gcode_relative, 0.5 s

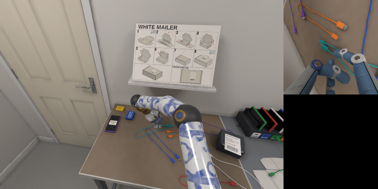R 605 136 68, 16 -59 -79, -21 76 -61, 23, tips 0 28 103, 13 8 147, -13 7 146. Base. Camera 26 166 720, 79 13 -60, 17 -99 0

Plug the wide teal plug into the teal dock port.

G91 G1 X3.8 Y-0.1 Z-8.0 A0.0 B0.0 C0.0 S23.0
